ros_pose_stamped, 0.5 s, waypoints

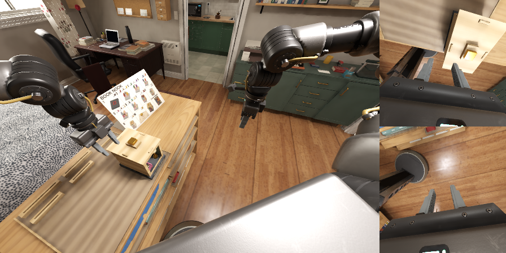R 420 -359 322, 0 0 -100, 76 -65 0, 37. L 483 178 293, -12 -15 -98, 76 -65 1, 46. Base. Head -18 48. Camera 124 -23 719, 64 -21 -74, -31 -95 0
right_pose: {position: {x: 0.4197, y: -0.3587, z: 0.3217}, orientation: {x: 0.908, y: 0.420, z: 0.002, w: 0.000}}
right_gripper: {position: 0.0366}
left_pose: {position: {x: 0.4825, y: 0.1778, z: 0.2930}, orientation: {x: 0.904, y: 0.417, z: -0.086, w: 0.045}}
left_gripper: {position: 0.0457}
base: {forward: 0.0000, left: 0.0000, turn_left: 0.000}
head: {pan: -0.319, tilt: 0.839}

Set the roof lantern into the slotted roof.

right_pose: {position: {x: 0.4211, y: -0.3594, z: 0.3208}, orientation: {x: 0.906, y: 0.423, z: 0.005, w: -0.002}}
left_pose: {position: {x: 0.4756, y: 0.1822, z: 0.2990}, orientation: {x: 0.902, y: 0.420, z: -0.091, w: 0.043}}
